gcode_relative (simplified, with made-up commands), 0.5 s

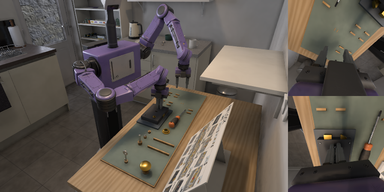R 405 27 62, 0 0 -100, 92 38 0, 8. L 417 244 117, 0 0 -100, -83 -56 0, 52. Base. Camera 984 -720 679, -59 63 -50, 74 67 -3

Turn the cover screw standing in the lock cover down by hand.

T1 G91 G1 X0.0 Y0.0 Z0.0 A0.1 B0.1 C-56.8 S0.0
